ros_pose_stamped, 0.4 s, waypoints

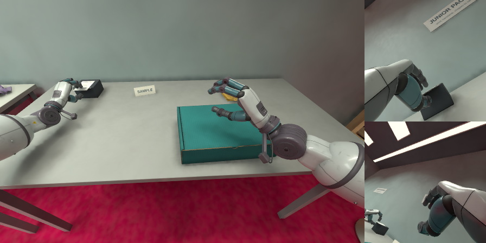R 651 -159 215, 68 68 -27, 18 19 96, 50, tips 21 23 153, 30 93 154, 6 94 154. L 1009 510 79, 87 -3 -49, -49 2 -87, 27, tips 21 -35 153, 29 -82 154, 6 -82 154. Base. Head -5 42. Camera 247 -7 491, 74 -7 -67, -9 -100 0
right_pose: {position: {x: 0.6508, y: -0.1587, z: 0.2150}, orientation: {x: 0.301, y: 0.736, z: 0.560, w: 0.231}}
right_gripper: {position: 0.0505}
right_thumb: {thumb_x: 0.0213, thumb_y: 0.0225, thumb_z: 0.1531}
right_index: {index_x: 0.0302, index_y: 0.0932, index_z: 0.1544}
right_middle: {middle_x: 0.0060, middle_y: 0.0936, middle_z: 0.1544}
left_pose: {position: {x: 1.0092, y: 0.5095, z: 0.0793}, orientation: {x: -0.597, y: 0.625, z: -0.362, w: 0.350}}
left_gripper: {position: 0.0271}
left_thumb: {thumb_x: 0.0214, thumb_y: -0.0346, thumb_z: 0.1527}
left_index: {index_x: 0.0294, index_y: -0.0821, index_z: 0.1540}
left_middle: {middle_x: 0.0061, middle_y: -0.0820, middle_z: 0.1542}
base: {forward: 0.0000, left: 0.0000, turn_left: 0.000}
head: {pan: -0.089, tilt: 0.734}

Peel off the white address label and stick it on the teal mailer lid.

right_pose: {position: {x: 0.6508, y: -0.1588, z: 0.2150}, orientation: {x: 0.301, y: 0.736, z: 0.560, w: 0.231}}
right_gripper: {position: 0.0507}
right_thumb: {thumb_x: 0.0214, thumb_y: 0.0228, thumb_z: 0.1531}
right_middle: {middle_x: 0.0063, middle_y: 0.0933, middle_z: 0.1546}
left_pose: {position: {x: 1.0205, y: 0.5102, z: 0.0799}, orientation: {x: -0.598, y: 0.624, z: -0.361, w: 0.350}}
left_gripper: {position: 0.0262}
left_thumb: {thumb_x: 0.0215, thumb_y: -0.0363, thumb_z: 0.1531}
left_index: {index_x: 0.0303, index_y: -0.0822, index_z: 0.1545}
left_middle: {middle_x: 0.0056, middle_y: -0.0812, middle_z: 0.1543}
base: {forward: -0.0001, left: -0.0001, turn_left: 0.000}
head: {pan: -0.090, tilt: 0.732}
